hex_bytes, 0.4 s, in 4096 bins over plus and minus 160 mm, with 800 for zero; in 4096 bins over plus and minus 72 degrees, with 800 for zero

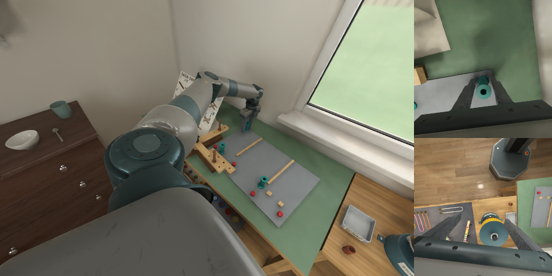R 626 297 -92, 0 100 0, -47 0 88, 128. L 251 665 737, 0 100 0, 81 0 58, 48. Base. Head 62 45. Camera 688, 0 71 70, 100 0 0

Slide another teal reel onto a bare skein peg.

8008008008008008000007FE8048077FA809800D4C800800800800800
